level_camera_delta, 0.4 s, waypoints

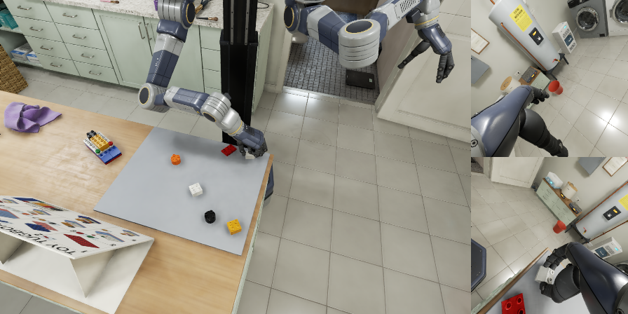R 67 674 596, 0 100 0, 100 0 1, 26, tips 15 25 124, 24 66 125, 7 67 125, -9 40 63, -21 39 57. L 605 441 747, 0 100 0, -76 0 65, 96, tips 15 12 123, 21 -106 124, 4 -106 125, -13 -107 122, -28 -104 102. Base. Camera 702, 2 76 65, 100 -2 0

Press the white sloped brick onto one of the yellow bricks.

R480454500500501500485t503524493i498486496m499488496r500500495l501501497 L499500500 B500500500
